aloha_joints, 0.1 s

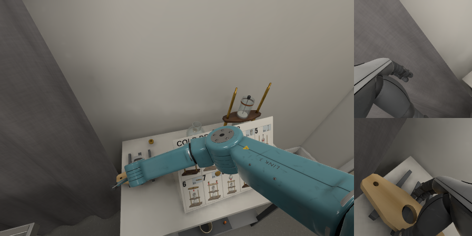R joints 71 -2 -110 69 29 -65 99, 503 53 27, 0 0 -100, 100 0 0, 66, tips 15 7 125, 24 88 125, 7 88 125. L joints 138 45 -68 78 87 -115 32, 449 311 684, 0 0 -100, -100 0 0, 96, tips 15 12 123, 21 -106 124, 4 -106 125. Torso joints 310. Base. Head -15 42. Camera 148 -21 652, 72 -19 -67, -26 -97 0
[2.411, 0.791, -1.185, 1.354, 1.526, -2.009, 0.563, 1.00, 0.015, 0.012, 0.123, 0.021, -0.106, 0.124, 0.004, -0.106, 0.125, 1.243, -0.040, -1.913, 1.207, 0.511, -1.131, 1.722, 0.69, 0.015, 0.007, 0.125, 0.024, 0.088, 0.125, 0.007, 0.088, 0.125, 0.310, 0.000, 0.000, 0.000, -0.260, 0.731]

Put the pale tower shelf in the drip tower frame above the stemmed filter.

[2.411, 0.791, -1.185, 1.354, 1.526, -2.009, 0.564, 1.00, 0.015, 0.012, 0.123, 0.021, -0.106, 0.124, 0.004, -0.106, 0.125, 1.251, -0.036, -1.909, 1.221, 0.515, -1.142, 1.721, 0.54, 0.017, 0.036, 0.120, 0.023, 0.073, 0.124, 0.006, 0.072, 0.123, 0.310, 0.000, 0.000, 0.000, -0.257, 0.730]
